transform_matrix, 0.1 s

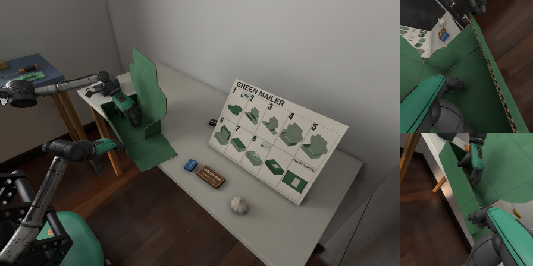R 408 -202 855, 14 -3 -99, 84 52 11, 96, tips 16 -12 123, 21 105 124, 4 106 125, -12 107 122, -28 104 102. L 612 11 815, 11 -1 -99, -4 100 -1, 96, tips 15 12 123, 20 -101 126, 5 -107 125, -13 -106 121, -28 -105 102. Base. Camera 255 -820 1477, 54 52 -66, 70 -71 1
right matrix: -0.516 0.845 0.144 0.408 0.851 0.524 -0.025 -0.202 -0.097 0.110 -0.989 0.855; gripper: 0.096; thumb: 0.016 -0.012 0.123; index: 0.021 0.105 0.124; middle: 0.004 0.106 0.125; ring: -0.012 0.107 0.122; little: -0.028 0.104 0.102
left matrix: -0.993 -0.041 0.109 0.612 -0.042 0.999 -0.008 0.011 -0.109 -0.012 -0.994 0.815; gripper: 0.096; thumb: 0.015 0.012 0.123; index: 0.020 -0.101 0.126; middle: 0.005 -0.107 0.125; ring: -0.013 -0.106 0.121; little: -0.028 -0.105 0.102
base: 0.000 0.000 0.000

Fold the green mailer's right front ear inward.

right matrix: -0.454 0.878 0.148 0.448 0.886 0.463 -0.029 -0.216 -0.094 0.118 -0.989 0.856; thumb: 0.016 -0.010 0.124; index: 0.021 0.103 0.125; middle: 0.004 0.105 0.125; ring: -0.012 0.105 0.122; little: -0.028 0.103 0.103
left matrix: -0.995 -0.036 0.088 0.610 -0.031 0.998 0.054 0.014 -0.090 0.051 -0.995 0.796; index: 0.019 -0.093 0.127; middle: 0.009 -0.108 0.126; ring: -0.013 -0.107 0.121
